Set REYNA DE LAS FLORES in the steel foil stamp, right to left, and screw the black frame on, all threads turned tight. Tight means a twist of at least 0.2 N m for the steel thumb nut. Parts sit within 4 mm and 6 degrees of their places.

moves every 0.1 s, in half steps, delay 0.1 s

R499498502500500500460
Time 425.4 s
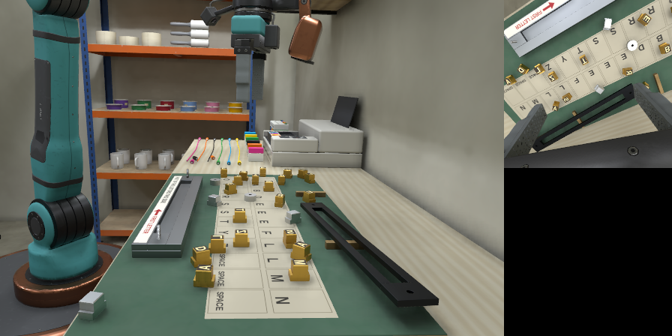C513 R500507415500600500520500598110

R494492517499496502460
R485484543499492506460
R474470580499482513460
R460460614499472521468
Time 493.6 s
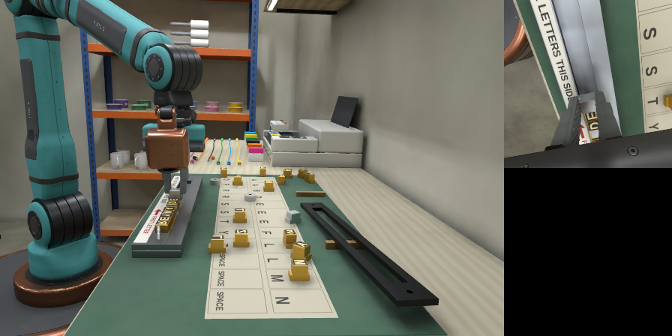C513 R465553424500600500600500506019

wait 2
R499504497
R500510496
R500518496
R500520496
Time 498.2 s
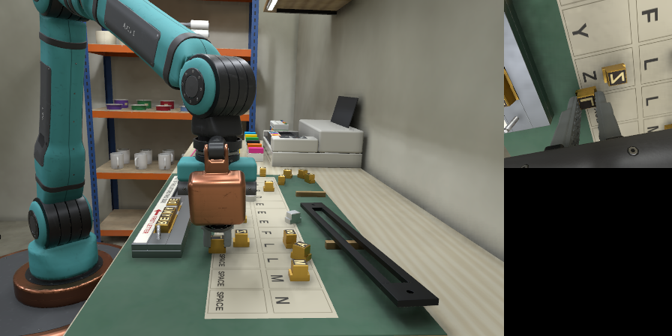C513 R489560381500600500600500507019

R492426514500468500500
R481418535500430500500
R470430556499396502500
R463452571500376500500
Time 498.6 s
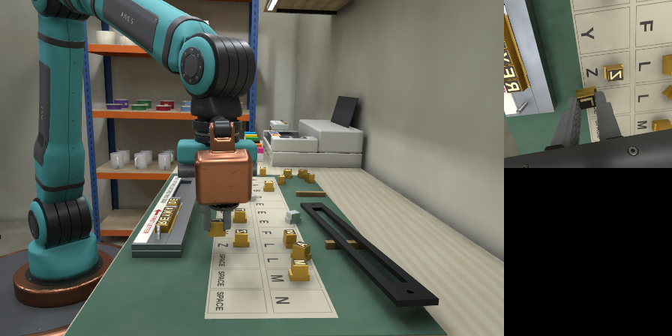C513 R489552382500600500598500521019

R460476576500368500500
R460490576500364500500
R461494575500364500500
R462496573500364500500
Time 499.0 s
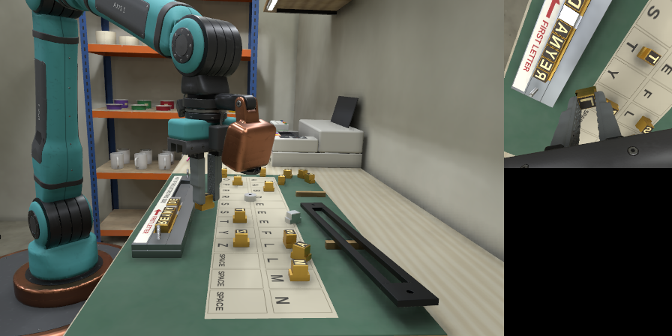C513 R483547393500600500562500578019

R460498572502364501500
R463498571502362501500
R463498571500362500500
R463496571500364500500
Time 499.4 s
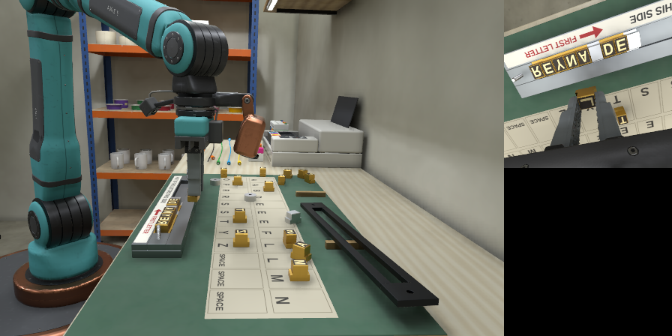C513 R477547404500600500493500600019

R460496572500364500500
R460496576500364500500
R458502580502364501500
R454510585502364501500
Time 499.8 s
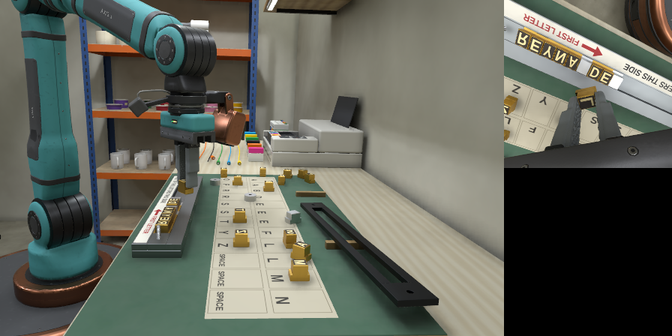C513 R472546415500600499427501568019

R459524573502380501500
R468538551500408500500
R482540524500440500500
R492528509
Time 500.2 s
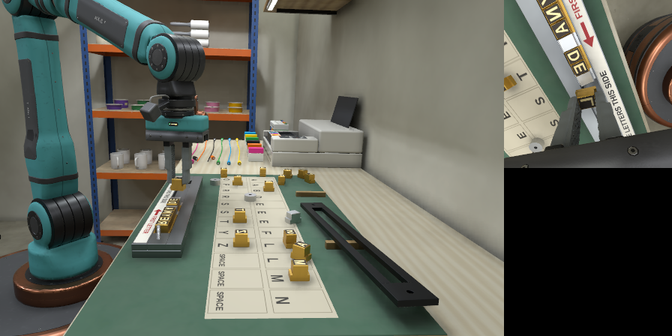C513 R465551427500600500400500504019

hold
hold
hold
hold
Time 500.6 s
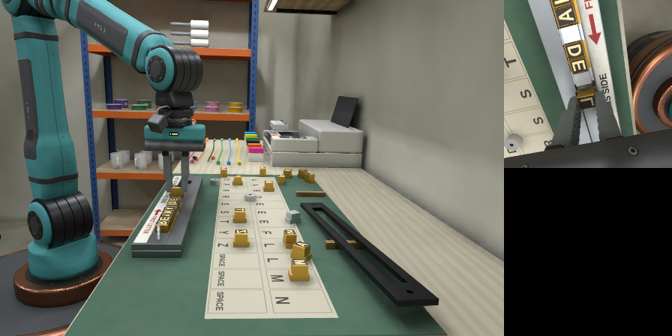C513 R465553428500600500400500495019

R501502498
R500508496
R500516496
R499520494
R499516494
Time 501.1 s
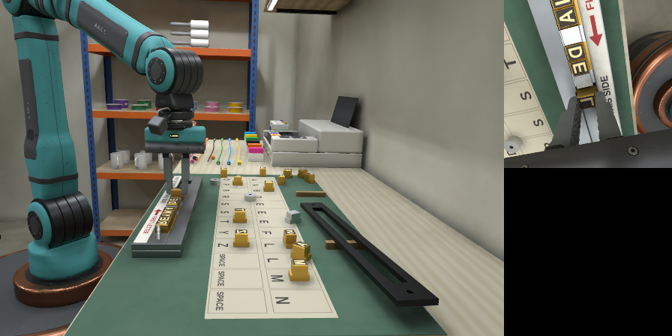C513 R465555427500600500400500495019

R499510494
hold
hold
hold
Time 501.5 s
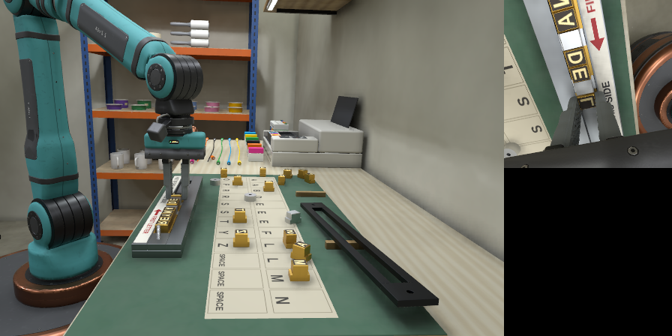C513 R465557426500600500400500495019

hold
hold
R498498499500500500513
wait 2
R499498502
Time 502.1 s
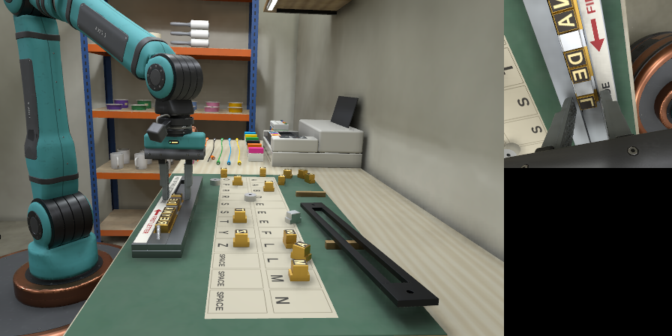C513 R465557426500600500400500495032

R504484498
R510458492500504500500
R535446470500512500500
R571452438500526500500
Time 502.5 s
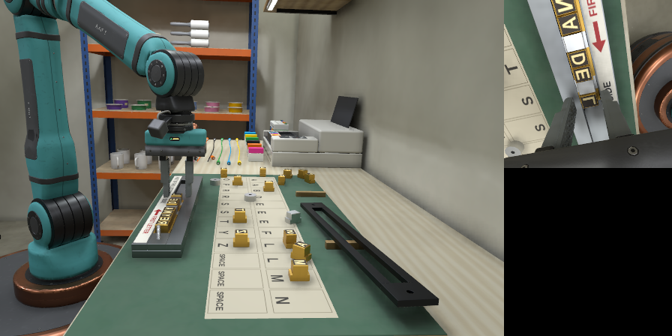C513 R466554425500600500400500496032

R604470409500538500500
R622486390500546500500
R628494384500552500500
R631496384498554499500
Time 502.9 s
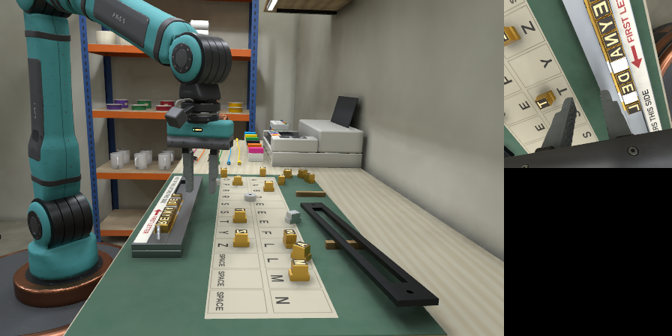C513 R484549409500600501402500519032

R631498384498556499500
R633498385498556499500
R629500387498552499500
R625502389498546499500
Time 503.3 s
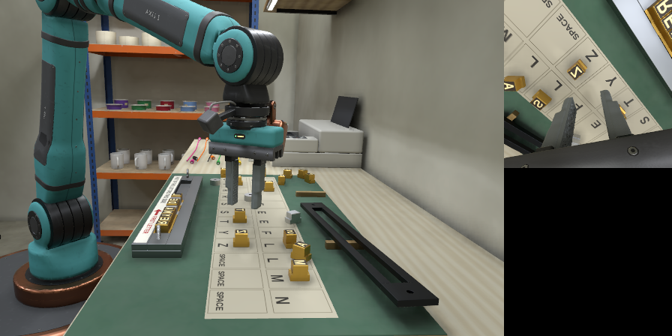C513 R504549391500600501412499547032

R609508405498536499500
R582514429498526499500
R552516455
R525510478
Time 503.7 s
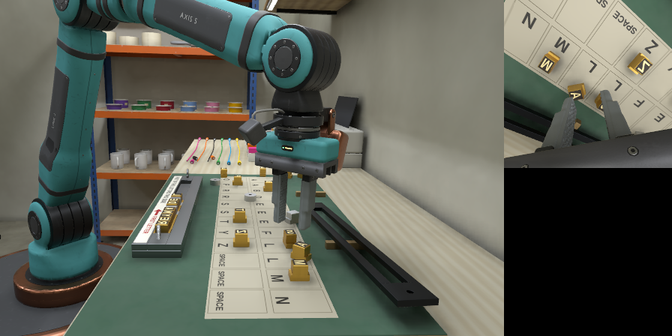C513 R518551378499600500421499561032

hold
hold
hold
R499516502
R499532502
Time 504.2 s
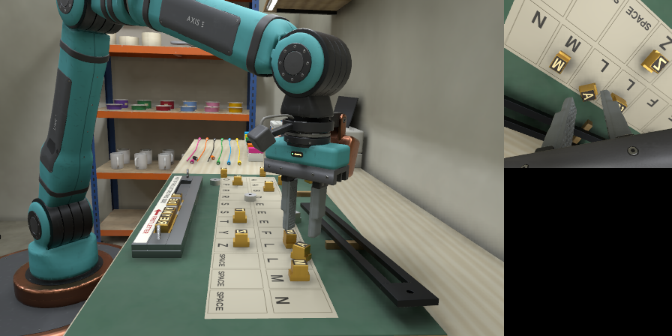C513 R520552376500600500422500562032

R499544502
R499542502
R499528502
hold
